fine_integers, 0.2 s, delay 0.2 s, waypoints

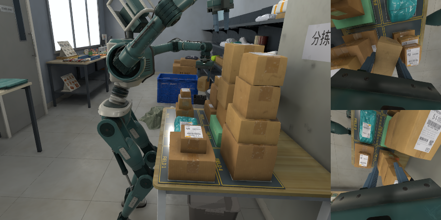R 488 -181 1336, 18 4 -98, 87 46 18, 44. L 479 206 1020, 0 0 -100, -92 38 0, 55. Base. Camera 281 -1242 1307, -4 94 -34, 100 5 3
48779,-18077,133618,15534,25715,1939,4405,47875,20578,102023,17473,-26090,27,5454,0,0,0

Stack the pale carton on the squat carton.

48756,-18069,133660,15451,25822,1936,4405,47850,20605,107000,17667,-26032,6,4466,-5,-3,1
